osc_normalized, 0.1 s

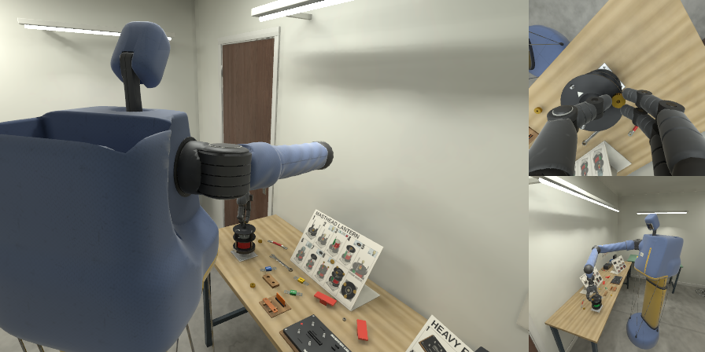R 781 -80 1030, 0 0 -100, 100 1 0, 15, tips 0 -20 177, 15 18 178, -15 17 178. Base. Camera -627 -501 1780, 92 21 -32, 23 -97 3

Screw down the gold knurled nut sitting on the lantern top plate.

[0.000, 0.000, 0.006, 0.000, 0.000, 0.239, 0.74, 0.000, -0.010, 0.001, 0.000, 0.011, 0.001, 0.000, 0.012, 0.001, 0.000, 0.000, 0.000]
